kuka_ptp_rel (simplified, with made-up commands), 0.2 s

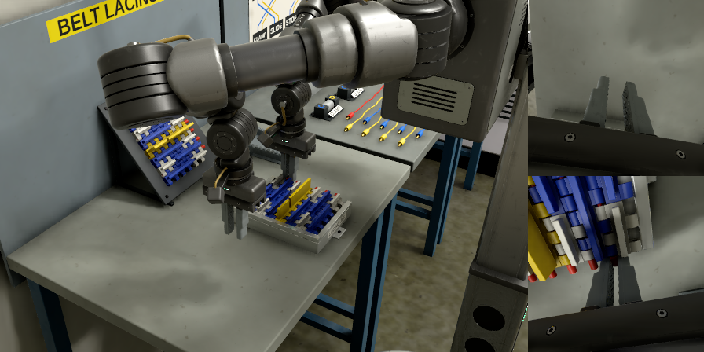R joints 77 -4 -116 91 -66 -14 -85, 402 4 45, 0 0 -100, 100 0 0, 7. L joints 87 52 -120 132 -66 -23 76, 338 326 120, 0 0 -100, 100 0 0, 18. Torso joints 904. Base. Camera -181 1057 815, 44 -71 -54, -85 -53 0

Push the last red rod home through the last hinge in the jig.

R: PTP_REL {A1 -0.04, A2 -0.08, A3 -0.02, A4 -0.19, A5 0.03, A6 0.05, A7 -0.09}
R: GRIP(0.4)
